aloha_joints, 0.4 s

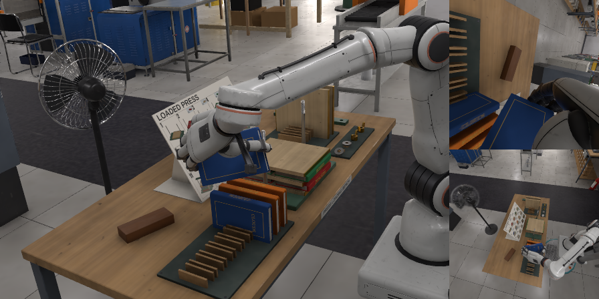R joints -53 6 98 -81 95 -10, 496 232 246, 12 -81 -58, 90 33 -28, 136, tips 23 -29 168, 30 162 169, 6 162 170, -17 162 166, -39 148 145. Torso joints 425. Base. Camera -136 1120 762, 53 -74 -41, -83 -56 -8
[-0.917, 0.101, 1.711, -1.413, 1.661, -0.171, 1.00, 0.023, -0.029, 0.168, 0.030, 0.162, 0.169, 0.006, 0.162, 0.170, -0.017, 0.162, 0.166, -0.039, 0.148, 0.145, 0.425, 0.000, 0.000, 0.000]

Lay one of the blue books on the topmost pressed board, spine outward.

[-0.687, -0.016, 1.582, -1.038, 1.529, -0.585, 1.00, 0.017, 0.002, 0.176, 0.030, 0.141, 0.176, 0.007, 0.150, 0.172, -0.017, 0.157, 0.168, -0.040, 0.153, 0.141, 0.425, 0.000, 0.000, 0.000]
